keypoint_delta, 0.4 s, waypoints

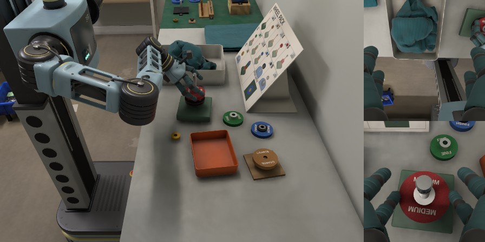R 35 604 861, 71 71 -1, -2 0 -100, 83, tips 19 -50 131, 19 49 131, -19 42 133, -19 -42 133. L 37 319 1109, 0 100 0, -1 0 -100, 112, tips 19 66 131, 19 -66 131, -19 -66 131, -19 66 131. Base. Camera 716, -2 66 75, 100 3 0

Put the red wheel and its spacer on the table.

R500474500t500500500i500500499m500488500r500512500 L500500500 B500500500
